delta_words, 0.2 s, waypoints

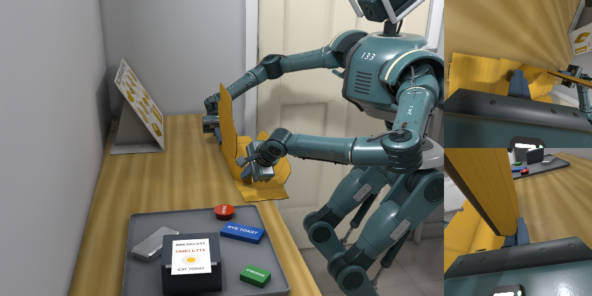R -8 571 1479, 16 33 -93, -99 -1 -17, 2. L 61 583 1224, -40 71 57, -18 -67 72, 0. Base. Camera 1425, -1 38 93, 100 1 0

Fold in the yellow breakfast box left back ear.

R left 2 down 4 away 1 tipaway 1 cw 1 close 2 L right 18 up 1 away 29 tipnear 13 ccw 1 tipleft 4 B500500500
